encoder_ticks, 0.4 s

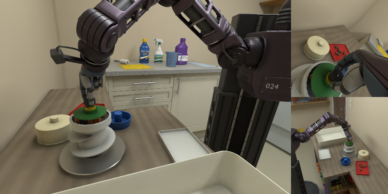R joints -28 135 -25 82 116 -72 127, 314 -588 981, -1 0 -100, -75 -66 1, 25, tips 11 20 104, 20 58 105, 5 58 105, -8 36 47, -18 35 43. Torso joints 608. Base. Camera 680 -365 1139, -93 -16 -34, -18 98 4
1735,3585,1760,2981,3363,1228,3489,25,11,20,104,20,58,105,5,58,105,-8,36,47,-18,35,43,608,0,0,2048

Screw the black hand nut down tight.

1629,3608,1752,2852,3543,1150,3534,10,15,41,97,18,47,102,5,47,101,-8,36,46,-18,34,43,608,0,0,2048
